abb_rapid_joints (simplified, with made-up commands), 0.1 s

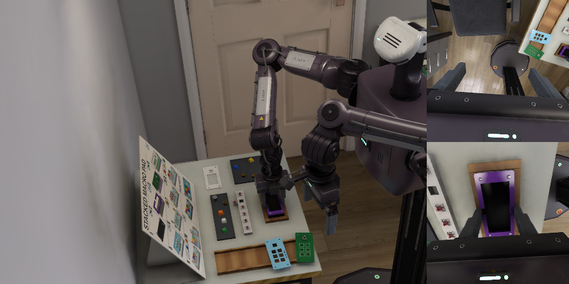R joints 91 59 -126 120 -59 -16 68, 341 -248 34, 0 0 -100, -98 21 0, 55. L joints 161 35 -130 112 -81 53 150, 403 193 442, 0 0 -100, 0 -100 0, 110. Torso joints 771. Base. Camera 877 1077 1532, -20 -74 -65, -94 33 -9
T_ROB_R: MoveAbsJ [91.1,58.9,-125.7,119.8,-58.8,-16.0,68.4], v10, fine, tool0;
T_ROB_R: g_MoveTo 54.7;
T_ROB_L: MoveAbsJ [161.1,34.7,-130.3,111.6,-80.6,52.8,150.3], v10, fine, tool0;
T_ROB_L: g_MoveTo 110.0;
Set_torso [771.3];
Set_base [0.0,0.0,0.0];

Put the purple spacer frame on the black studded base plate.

T_ROB_R: MoveAbsJ [91.0,59.1,-125.8,119.5,-58.5,-16.0,68.0], v30, fine, tool0;
T_ROB_R: g_MoveTo 47.0;
T_ROB_L: MoveAbsJ [161.2,34.7,-130.3,111.6,-80.6,52.8,150.3], v10, fine, tool0;
Set_base [0.1,0.0,0.0];
